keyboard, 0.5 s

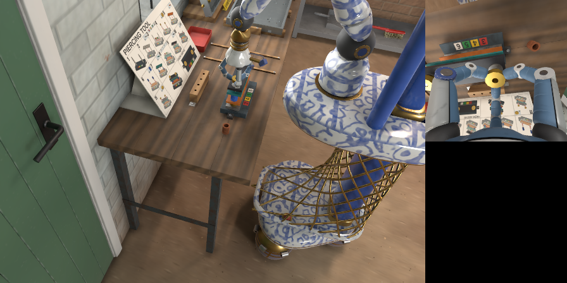R 124 838 1020, 2 100 1, -83 2 -55, 28, tips 0 -24 132, 18 11 132, -19 10 131. Base. Camera 1745, 4 75 66, 100 -5 0

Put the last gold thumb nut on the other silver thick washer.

> f8 x15
